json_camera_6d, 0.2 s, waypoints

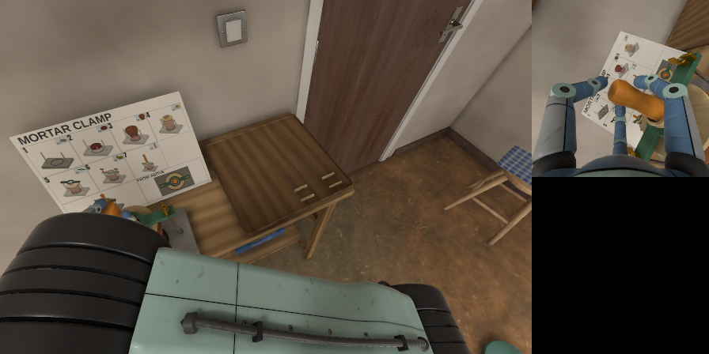R -329 74 521, 5 -80 59, 1 59 81, 44, tips 0 -29 146, 26 15 146, -27 15 147. Base. Camera 706, 0 -58 -82
{"arm": {"position": [-0.329, 0.074, 0.521], "rotation": [0.999, 0.039, -0.038, 0.008, 0.593, 0.805], "gripper": 0.044, "thumb": [0.000, -0.029, 0.146], "index": [0.026, 0.015, 0.146], "middle": [-0.027, 0.015, 0.147]}, "base": [0.000, 0.000, 0.000]}

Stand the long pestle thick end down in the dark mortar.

{"arm": {"position": [-0.329, 0.074, 0.521], "rotation": [0.999, 0.039, -0.038, 0.007, 0.593, 0.805], "gripper": 0.055, "thumb": [0.000, -0.036, 0.146], "index": [0.031, 0.018, 0.146], "middle": [-0.031, 0.018, 0.147]}, "base": [0.000, 0.000, 0.000]}
